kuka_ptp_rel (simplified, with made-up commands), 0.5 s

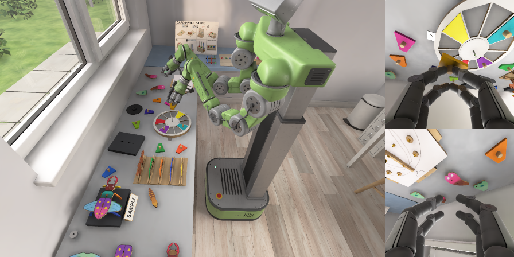R joints 27 -24 84 67 139 106 65, 530 -461 158, 50 -40 -77, 61 79 0, 24, tips 18 -20 146, 18 20 147, -18 20 147, -18 -20 147. L joints -56 19 36 72 89 145 85, 482 -167 120, 52 14 -84, -24 97 1, 6, tips 18 11 146, 18 -11 146, -18 -6 144, -18 6 144. Torso joints 577. Base. Camera 355 803 840, -1 -72 -70, -100 0 2

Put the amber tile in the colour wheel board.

R: PTP_REL {A1 0.08, A2 0.05, A3 -0.05, A4 -0.05, A5 0.10, A6 -0.05, A7 -0.02}
L: PTP_REL {A1 -0.63, A2 0.91, A3 -8.33, A4 1.35, A5 7.45, A6 -9.30, A7 10.67}
L: GRIP(0.0)
L: SET_thumb({thumb_x 0.0, thumb_y 5.8, thumb_z 2.9})
L: SET_index({index_x 0.0, index_y -8.6, index_z 3.9})
L: SET_middle({middle_x 0.0, middle_y -8.4, middle_z 3.9})
L: SET_ring({ring_x 0.0, ring_y 9.3, ring_z 4.4})
